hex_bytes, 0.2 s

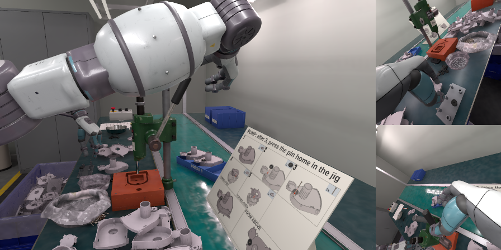R 31 30 713, -64 42 64, 77 36 53, 72, tips 21 11 153, 30 104 155, 6 104 154. L -436 381 1041, -1 99 -12, -93 3 38, 16, tips 21 -32 153, 23 -84 155, 9 -55 93. Base. Camera 1231, 0 23 97, 100 -1 0

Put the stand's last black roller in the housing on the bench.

8008008008008008006468008008008008008008008008008808F78CE7B0738984DCD800800800800800800800800800800800800
